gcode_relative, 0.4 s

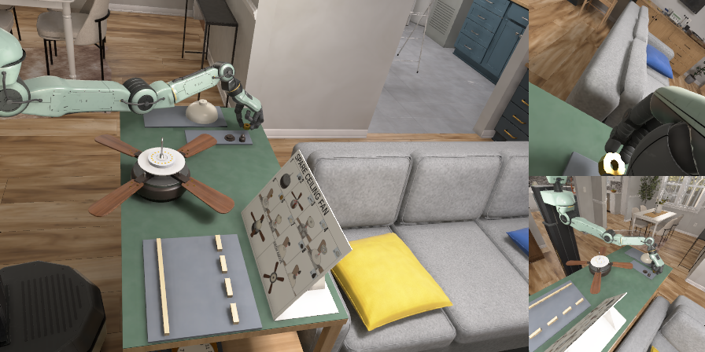R 918 159 66, 0 0 -100, 94 -33 0, 23, tips 20 37 148, 30 79 149, 7 79 149, -14 52 67. Base. Camera 172 -1248 1014, 43 68 -60, 89 -42 16

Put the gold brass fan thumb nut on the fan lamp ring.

G91 G1 X0.2 Y-0.3 Z33.5 A0.0 B0.0 C0.0 S8.1
